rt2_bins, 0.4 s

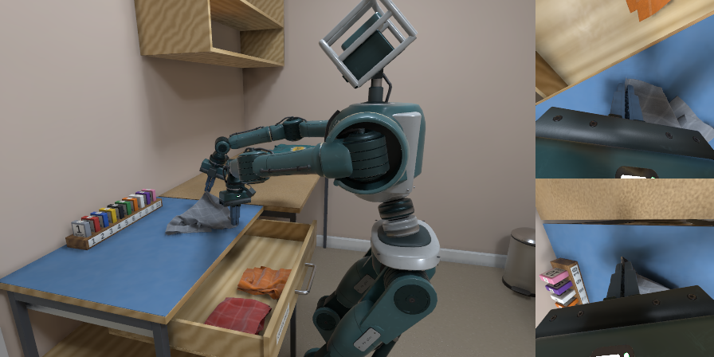R 688 -274 880, 39 -1 -92, -90 -20 -38, 2. L 501 -109 814, 4 5 -100, 64 76 6, 3. Base. Camera 56 956 1303, 27 -92 -27, -96 -28 -2

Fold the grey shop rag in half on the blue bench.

0 128 128 129 128 128 128 255 128 129 131 127 128 127 254 128 128 128
